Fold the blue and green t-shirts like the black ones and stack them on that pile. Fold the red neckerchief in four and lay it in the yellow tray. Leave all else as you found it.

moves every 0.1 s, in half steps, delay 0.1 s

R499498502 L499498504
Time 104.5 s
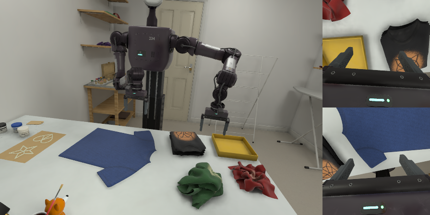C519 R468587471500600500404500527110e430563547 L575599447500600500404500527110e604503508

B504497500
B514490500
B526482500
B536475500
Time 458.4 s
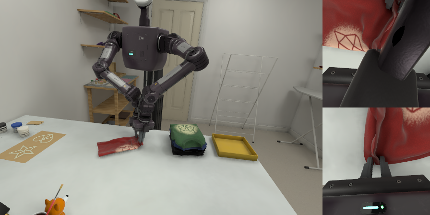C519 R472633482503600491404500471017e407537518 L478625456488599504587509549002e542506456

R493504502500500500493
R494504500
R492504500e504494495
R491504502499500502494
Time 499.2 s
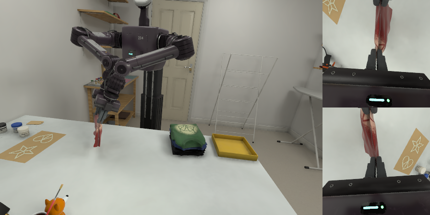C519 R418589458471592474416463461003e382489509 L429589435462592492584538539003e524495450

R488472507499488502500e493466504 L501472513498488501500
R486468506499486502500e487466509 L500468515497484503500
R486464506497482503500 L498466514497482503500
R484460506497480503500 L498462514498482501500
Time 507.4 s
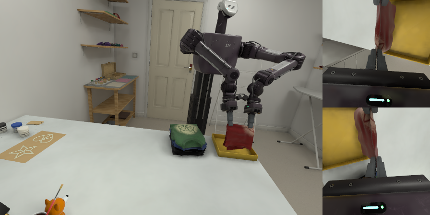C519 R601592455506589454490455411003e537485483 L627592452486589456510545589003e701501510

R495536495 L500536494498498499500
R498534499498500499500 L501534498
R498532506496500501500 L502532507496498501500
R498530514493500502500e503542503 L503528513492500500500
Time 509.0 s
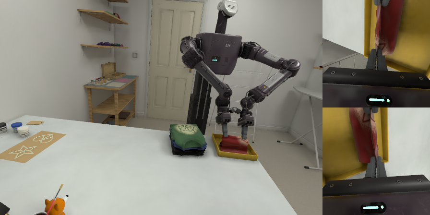C519 R602614462505581442491443419003e541507484 L628614460485582444509557581003e702512514

L500498500
hold
R496502505498502501500 L501502504498498499500
R497508512 L501506511496498499500
R498510514496500501500 L500510515494500500500
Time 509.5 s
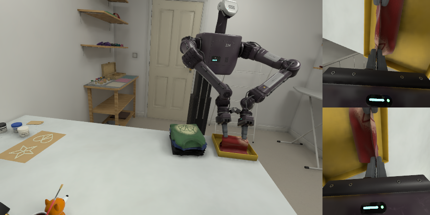C519 R602614463505581442491442419003e542508485 L628614460485581444509557581003e702513514

R498510516494500500500 L502512515494500500500
R499514518493500502500 L503514519494500500500e494506498
R499516518493500502500 L503514519494500500500
R499516520494500500500 L503516519494500500500e500518508
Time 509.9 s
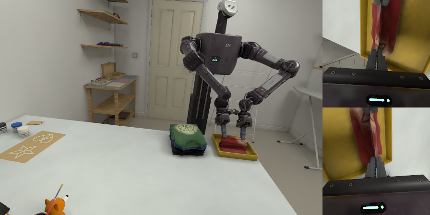C519 R603617466504579438491439421003e544512486 L628617464484579440509561579003e702514514

R500516523494500500500 L502518523494498500500e505528518
R501516525493500502500 L504516524492498500500e507530521
R499518525493500502500 L504516524492500500500e506530522
R499518525494500500500 L503516526494500500500e504530522
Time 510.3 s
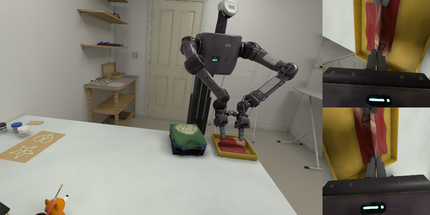C519 R603621471504576435492435424003e547517488 L629621468484576437509565576003e703520519

R500516523494500500500 L504516524494500500500e502528521
R500514523494502500500 L502516521494500500500e499526518
R500512523494502500500 L502514521494498500500e498522514
R501512521496500501500 L502512521494498500500e497520512
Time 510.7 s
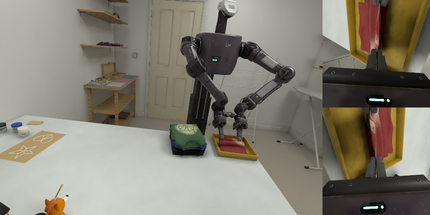C519 R604625475503573432491432427003e549521489 L629625473483573434509568573003e704524522

R499512518496500501500 L504510518e499518512
R498510516496500501500 L502508515496500501500e498518514
R498508514498500501500 L501508513e499516512
L502504509e498510508
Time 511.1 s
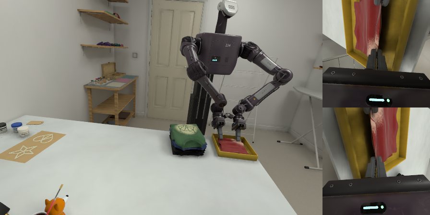C519 R604628480503571429492430429003e552526492 L630628477483571432508570571003e703529525

L501500504498500499500
hold
hold
R496498499500500500514 L501498498501498498514
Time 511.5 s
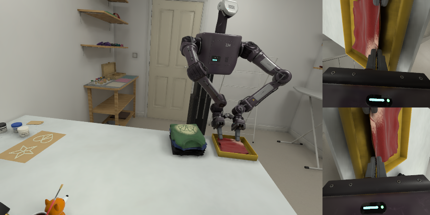C519 R604628480503571429492430429003e552526492 L630628478483570431508571570003e703530526

R496496499 L501496498e504506509
R497494497 L499494496e506508514
R497492495 L499492496e507506512
hold
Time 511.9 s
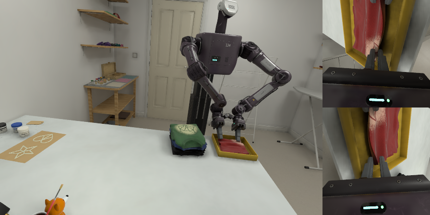C519 R604628480503571429492430429017e551525492 L630628477484571431508570571014e704530527

hold
hold
R499498502
R500494506 L498494506
R499490510 L499490510
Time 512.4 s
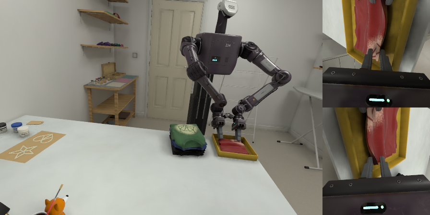C519 R604627479503571429492430429017e551525491 L630627476484571431508570571017e705531528

R498486514 L500486515
R500484516 L500484516
R501482519 L499480518
R501480519 L501480519
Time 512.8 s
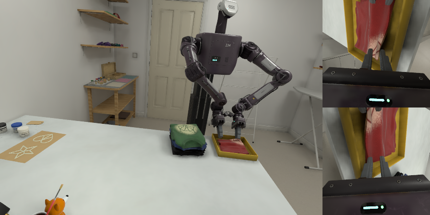C519 R604625482503571429492430429017e549527492 L630625479484571431508570571017e706530529

R501478521 L501478521e513498514
R502478523 L500478523e516502523
R501476525 L501476525
R501476525 L501476525
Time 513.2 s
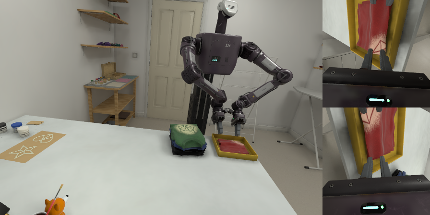C519 R605620486503571429492430429017e544531494 L631620483484571431508570571017e709529532

R500486516 L500484515
hold
hold
hold
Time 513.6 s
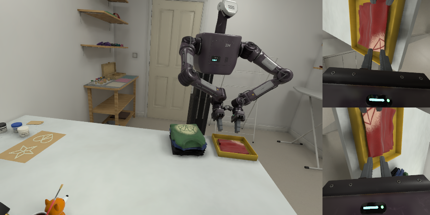C519 R605617489503571429492430429017e541535497 L631617486484571431508570571017e711528533

hold
R499498504
hold
hold
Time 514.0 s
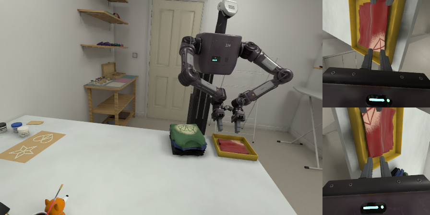C519 R605617489503571429492430429017e541535497 L631617486484571431508570571017e711528533

hold
R497488510502500501540 L500488508502500501540
R497478518504500499540 L502478515504500499540
R498472522506500500540 L505470520506500500540
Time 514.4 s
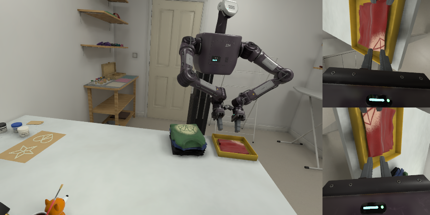C519 R605615491503572430492431428017e539536498 L632615487484572432508570571017e712528534

R498466524509500498538 L506466522509500498540
R494462523509500498500 L507462521509500498540
R493462519509500498500 L508462517509500498535
R493476511e465510528 L505476512
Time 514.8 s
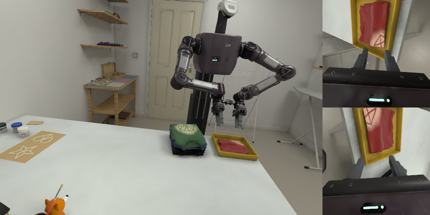C519 R604607496504577436492437423060e527545510 L634607492485577437508564576054e718521539

Re480488499
R500498500500500500500e485480486 L498498501502500501500
R500498500e485480486
Re487480486
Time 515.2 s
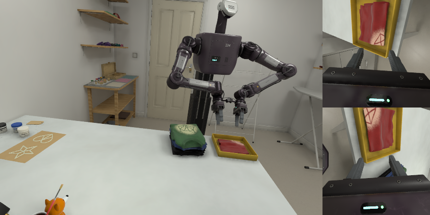C519 R604606496503577437492437423060e523543509 L634606492485577439508563577060e719520539

Re489482487 L499500504
Re491482487
R499498502500500500540 L499498504500500500540
R495484505504500499540e475498510 L501484504504500499540
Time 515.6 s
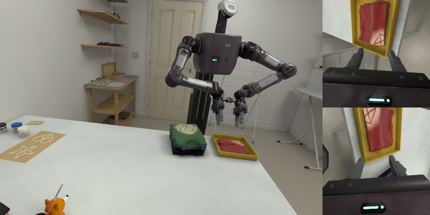C519 R604606496503577437492437423060e521540507 L634606492485577439508563577060e719520539

R489464509509500498540e455512535 L507464506509500498540
R485454510511500497540 L511454507511500499540
R483452510511500497540 L512452508513500499540
R481454507511500499536 L515454506511500499500
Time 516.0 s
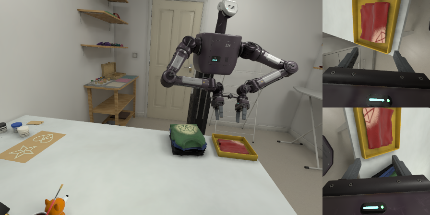C519 R601597498505582444491444418089e511545519 L636597493485582445509557582099e724514545

R480456505509500498500 L518456503511500499500
R481460503508500500500 L518460501511500499500
R482462504508500500500 L519464499511500497500
R484468504506500500500 L516470500509500498500
